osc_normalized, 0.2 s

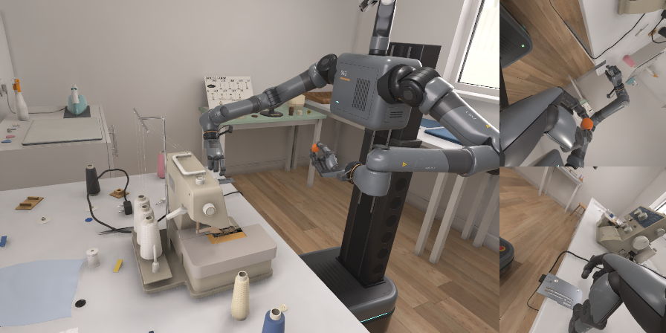R 590 -175 781, 0 1 -100, 12 99 1, 31, tips 18 14 109, 27 79 111, 6 44 75, -13 40 66. L 363 165 985, 15 -82 56, 0 56 83, 6, tips 17 -31 123, 25 -62 124, 6 -45 64, -14 -43 56. Base. Camera 937 974 1312, -36 -85 -38, -93 37 6

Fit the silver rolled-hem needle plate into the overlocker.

[-0.099, 0.012, -0.089, 0.000, 0.001, 0.015, 0.35, 0.000, 0.000, 0.000, 0.000, 0.000, 0.000, 0.000, 0.000, 0.000, 0.000, 0.000, 0.000, 0.000, 0.000, 0.000, 0.000, 0.000, 0.000, 1.00, 0.000, 0.000, 0.000, 0.000, 0.000, 0.000, 0.000, 0.000, 0.000, 0.000, 0.000, 0.000, 0.000, 0.000, 0.000]
